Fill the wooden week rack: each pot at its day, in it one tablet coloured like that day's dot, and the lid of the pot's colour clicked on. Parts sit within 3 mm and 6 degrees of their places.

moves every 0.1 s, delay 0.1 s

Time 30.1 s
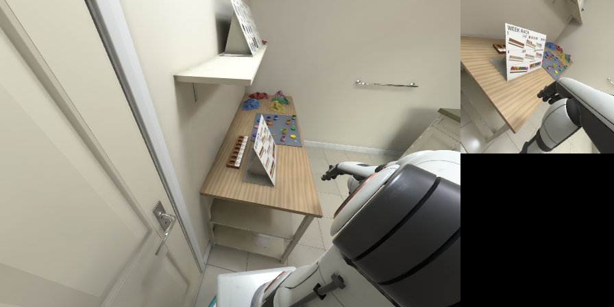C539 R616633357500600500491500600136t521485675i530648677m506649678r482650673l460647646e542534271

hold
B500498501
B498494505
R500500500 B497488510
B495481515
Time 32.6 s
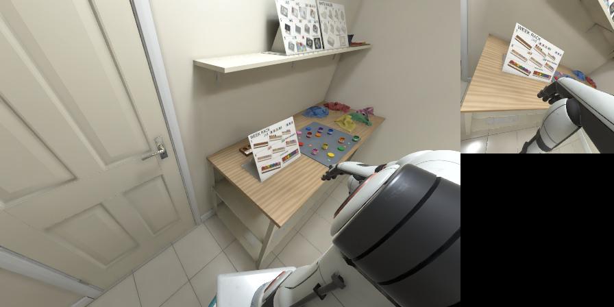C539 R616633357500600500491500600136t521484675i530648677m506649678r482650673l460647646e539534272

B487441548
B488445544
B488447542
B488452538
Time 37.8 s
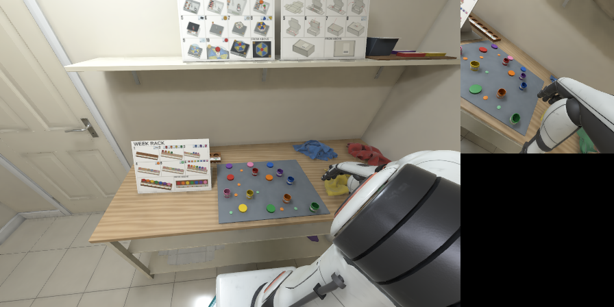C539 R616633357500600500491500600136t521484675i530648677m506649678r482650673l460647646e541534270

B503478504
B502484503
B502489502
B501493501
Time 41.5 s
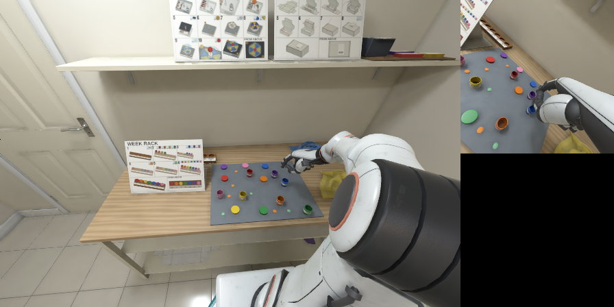C539 R580639385502600495477505597000t546611634i541656672m508557591r486554583l469554577e542534273

R459507532500493500500
R458506533500493500500
R458506533499493500500
R458506533499492500500
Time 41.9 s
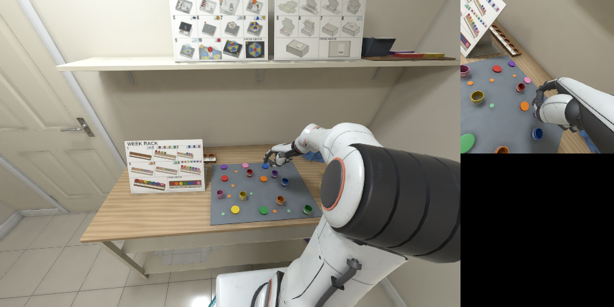C539 R562642399504600493467508594000t546611634i541656672m508557591r486554583l469554577e544535282

R457507533500492500500
R459506532500493500500
R459506532500493500500
R459506533500493500500
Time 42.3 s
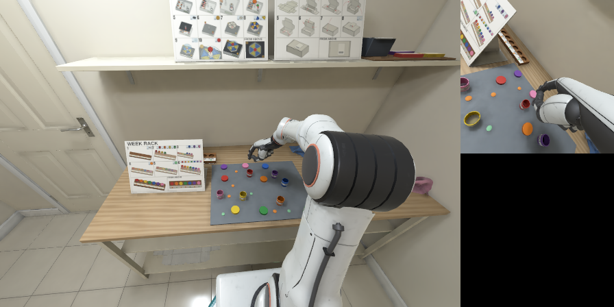C539 R544646413506599491456511589000t546611634i541656672m508557591r486554583l469554577e544538295

R458506533500493501500
R458506532500493501500
R458507533500493500500
R458507533500493500500
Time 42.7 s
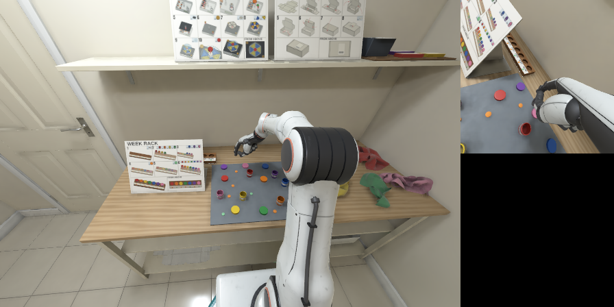C539 R526649428508599489447513584000t546611634i541656672m508557591r486554583l469554577e541544310

R459506532500494500500
R459506532500495501500
R458506533500495501500
R461507531500495500500
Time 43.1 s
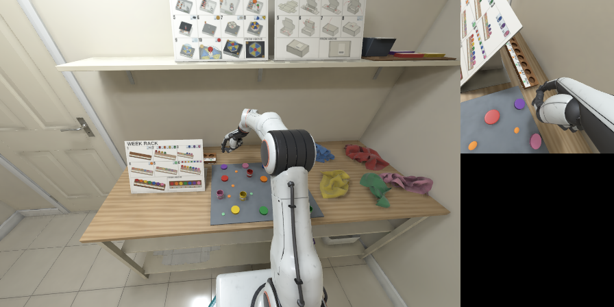C539 R507652442510599488440516578000t546611634i541656672m508557591r486554583l469554577e535554325

R463507529501496500500
R469510525501498501500
R477512519
R486517512
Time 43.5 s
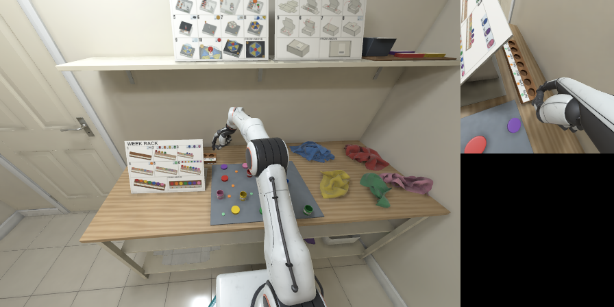C539 R492657453511599487436517575000t546611634i541656672m508557591r486554583l469554577e528568338

R494518506
R499513502
R501507500
hold
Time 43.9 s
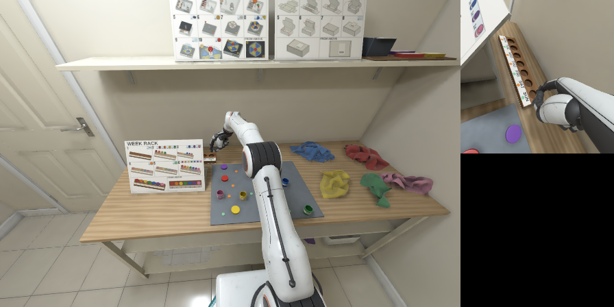C539 R489663456510599488436516575000t546611634i541656672m508557591r486554583l469554577e526574342

hold
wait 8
R501498499
hold
hold
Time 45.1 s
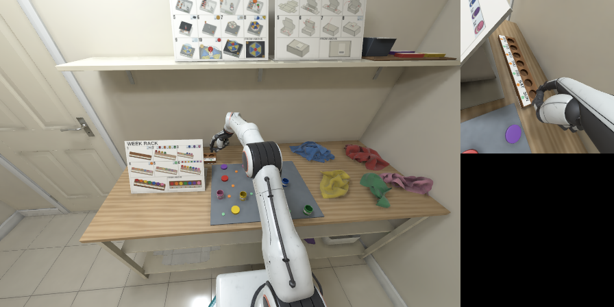C539 R489664456510599488436516575000t546611634i541656672m508557591r486554583l469554577e526574341

hold
R500506499
R499514500
R499521501
R500522501
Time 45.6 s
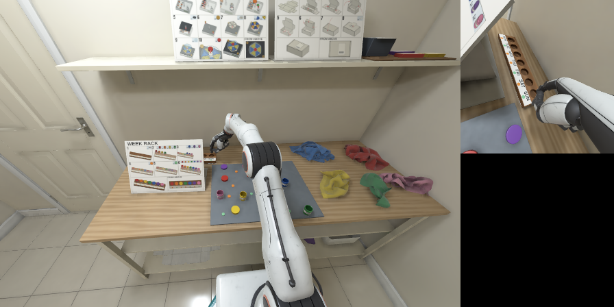C539 R489667456510599488436516575000t546611634i541656672m508557591r486554583l469554577e526575342

R500517500
R500510499
hold
hold
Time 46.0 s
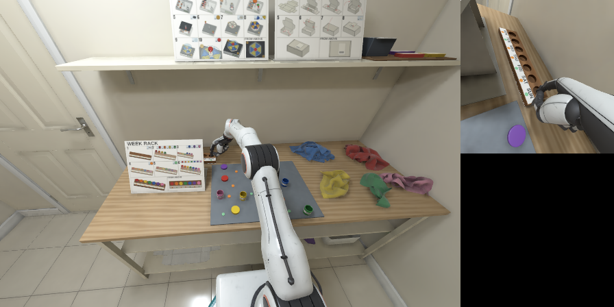C539 R488674456510599488436516575000t546611634i541656672m508557591r486554583l469554577e526578344

hold
R501499499
hold
hold
R501500500
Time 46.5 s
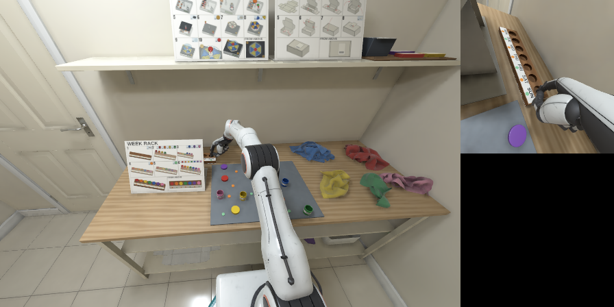C539 R489675456510599488436516575000t546611634i541656672m508557591r486554583l469554577e526578344

R502500500
R504501500
R505500500
R506500500
